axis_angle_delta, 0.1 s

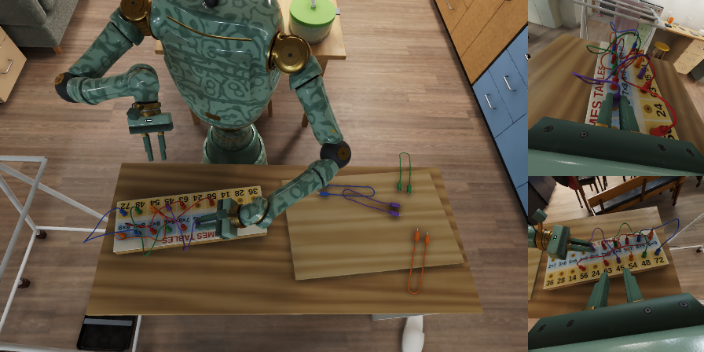R 426 -39 1077, 62 32 -71, 47 -88 1, 25. L 534 128 945, 30 -82 -48, -94 -35 0, 13. Base. Camera 763 375 1849, -45 -12 -89, -33 94 4

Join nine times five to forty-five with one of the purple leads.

right position: 0.0 0.0 0.0
left position: 0.0 0.0 -0.8; rotation: 0.77 0.64 -0.02 0.2; gripper: 0.0
base: 0.0 0.0 0.0
